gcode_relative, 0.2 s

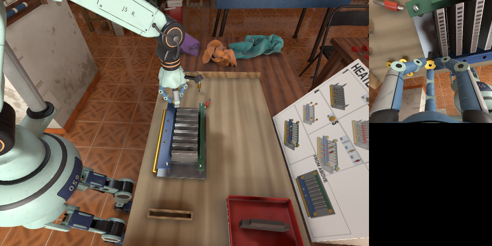R 409 246 92, 0 0 -100, -69 -72 0, 19, tips 0 -18 146, 15 9 145, -15 8 146. Base. Camera 488 -250 566, -6 63 -77, 100 5 -3

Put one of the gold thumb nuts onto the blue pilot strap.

G91 G1 X0.8 Y0.1 Z2.8 A0.0 B0.0 C-0.2 S4.1
M100 (thumb) 0.0 -4.7 1.8
M100 (index) 4.7 2.8 2.7
M100 (middle) -3.6 3.5 2.0
